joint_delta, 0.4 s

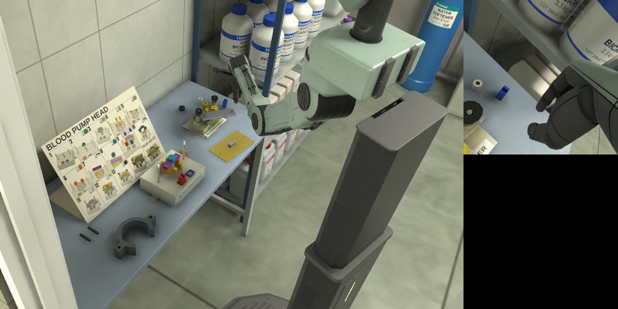R joints 26 38 58 -22 -66 39, 713 -368 112, -1 1 -100, 48 -88 -1, 11, tips 20 35 148, 21 78 150, 8 53 89, -13 48 79. Torso joints 784. Base. Camera -391 809 1257, 50 -54 -68, -66 -74 10

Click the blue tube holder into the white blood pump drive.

R503527395475573549501t500500500i500500500m500500500r500501500 B500500500
